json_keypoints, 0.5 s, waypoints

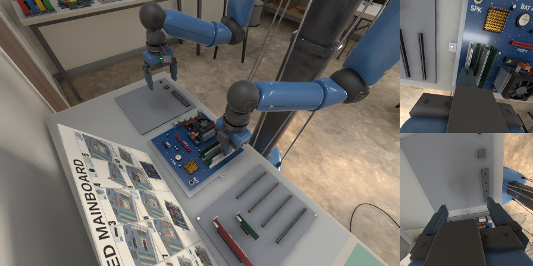R 411 -279 126, 0 0 -100, -100 0 0, 94. L 396 82 59, 4 0 -100, 0 -100 0, 2. Base. Camera 675 271 556, -40 -47 -78, -78 62 3
{"right": {"points": [410.2, -279.0, 246.2, 467.6, -279.0, 126.4, 354.0, -278.6, 125.9]}, "left": {"points": [391.6, 81.5, 178.9, 396.3, 70.4, 59.0, 396.2, 92.6, 59.0]}, "base": [0.0, 0.0, 0.000]}

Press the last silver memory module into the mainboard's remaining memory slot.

{"right": {"points": [410.3, -278.9, 246.1, 467.7, -279.0, 126.4, 354.1, -278.6, 125.9]}, "left": {"points": [392.6, 81.7, 170.0, 397.4, 71.8, 50.0, 397.3, 91.8, 50.1]}, "base": [0.2, -0.1, 0.000]}
